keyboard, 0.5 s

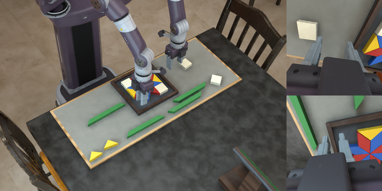R 33 1411 1098, -2 99 -16, -55 12 83, 24. L 184 1422 1322, -1 100 0, -77 -1 -64, 54. Base. Camera 1488, 2 78 62, 100 -3 0

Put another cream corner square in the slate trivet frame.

R> d47 f9 w61 q2 L> d48 f9 w37 q1
